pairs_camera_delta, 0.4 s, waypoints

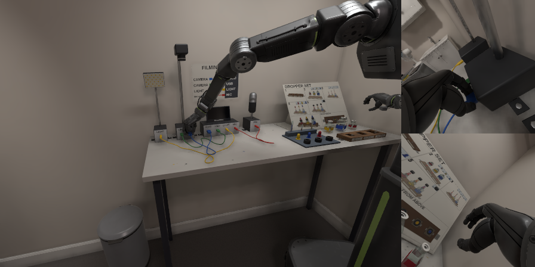R 922 -151 916, 17 41 90, -5 -91 42, 30, tips 12 18 104, 20 61 105, 5 61 105, -8 33 56, -18 33 50. L -58 -2 915, -1 90 43, 96 -12 27, 15, tips 9 -25 104, 19 -52 105, 7 -53 105, -9 -36 47, -19 -35 43. Base. Camera 1164, -4 -94 -33

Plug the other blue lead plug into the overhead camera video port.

R: position x=+0 y=+0 z=+1 rotation rx=-0.2 ry=+0.0 rz=+0.0 thumb thumb_x=+0 thumb_y=+0 thumb_z=+0 index index_x=+0 index_y=+0 index_z=+0 middle middle_x=+0 middle_y=+0 middle_z=+0 ring ring_x=+0 ring_y=+0 ring_z=+0 little little_x=+0 little_y=+0 little_z=+0 | L: position x=+0 y=-2 z=+7 rotation rx=+1.1 ry=-0.5 rz=-0.1 grip=-15 thumb thumb_x=+6 thumb_y=-30 thumb_z=-14 index index_x=-1 index_y=+13 index_z=-5 middle middle_x=-2 middle_y=+15 middle_z=-7 ring ring_x=+0 ring_y=+0 ring_z=+0 little little_x=+0 little_y=+0 little_z=+0 | base forward=+0 left=+0 turn_left=+0.0
